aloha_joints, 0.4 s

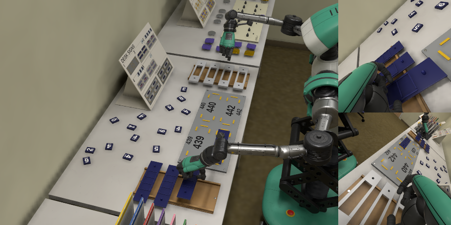R joints 96 56 -72 80 119 -90 -70, 545 -252 909, -2 -1 -100, -11 99 -1, 30, tips 16 16 107, 16 77 107, 6 44 74, -10 40 66, -21 39 60. L joints 86 91 -79 85 94 -46 -7, 529 567 828, 1 2 -100, -100 -1 -1, 25, tips 17 -19 107, 17 -74 108, 6 -44 68, -10 -41 61, -22 -40 55. Torso joints 158. Base. Camera 274 1651 2023, 24 -75 -62, -95 -30 0
[1.494, 1.589, -1.379, 1.484, 1.648, -0.795, -0.127, 0.26, 0.017, -0.019, 0.107, 0.017, -0.074, 0.108, 0.006, -0.044, 0.068, -0.010, -0.041, 0.061, -0.022, -0.040, 0.055, 1.679, 0.980, -1.265, 1.392, 2.073, -1.565, -1.229, 0.31, 0.016, 0.016, 0.107, 0.016, 0.077, 0.107, 0.006, 0.044, 0.074, -0.010, 0.040, 0.066, -0.021, 0.039, 0.060, 0.158, 0.000, 0.000, 0.000]

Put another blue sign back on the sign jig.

[1.455, 1.630, -1.331, 1.903, 1.305, -0.842, 0.389, 0.10, 0.016, -0.029, 0.104, 0.018, -0.064, 0.104, 0.006, -0.045, 0.064, -0.010, -0.042, 0.058, -0.021, -0.041, 0.053, 1.679, 0.980, -1.265, 1.392, 2.073, -1.565, -1.229, 0.31, 0.016, 0.016, 0.107, 0.016, 0.078, 0.107, 0.006, 0.044, 0.074, -0.010, 0.040, 0.066, -0.020, 0.039, 0.060, 0.158, 0.000, 0.000, 0.000]
